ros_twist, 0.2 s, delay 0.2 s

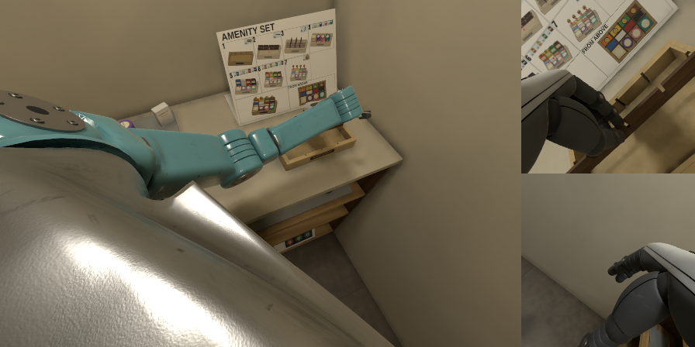R 139 -321 733, 0 -1 -100, 88 -48 0, 96, tips 15 -12 123, 21 106 124, 4 106 125. L 574 248 924, -2 3 -100, -51 -86 -2, 0, tips 16 -39 124, 24 -53 125, 5 -52 125. Base. Head 40 58. Camera 86 44 1471, 40 34 -85, 65 -76 0

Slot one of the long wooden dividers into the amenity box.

right_twist: {linear: {x: 0.000, y: 0.000, z: 0.000}, angular: {x: 0.00, y: 0.00, z: 0.00}}
right_gripper: {position: 0.096}
right_thumb: {thumb_x: 0.000, thumb_y: 0.000, thumb_z: 0.000}
right_index: {index_x: 0.000, index_y: 0.000, index_z: 0.000}
right_middle: {middle_x: 0.000, middle_y: 0.000, middle_z: 0.000}
left_twist: {linear: {x: 0.003, y: -0.002, z: -0.004}, angular: {x: 0.00, y: 0.00, z: -0.02}}
left_gripper: {position: 0.000}
left_thumb: {thumb_x: 0.000, thumb_y: 0.000, thumb_z: 0.000}
left_index: {index_x: 0.000, index_y: 0.000, index_z: 0.000}
left_middle: {middle_x: 0.000, middle_y: 0.000, middle_z: 0.000}
cmd_vel: {linear: {x: 0.000, y: 0.000}, angular: {z: 0.00}}
head: {pan: 0.00, tilt: 0.00}
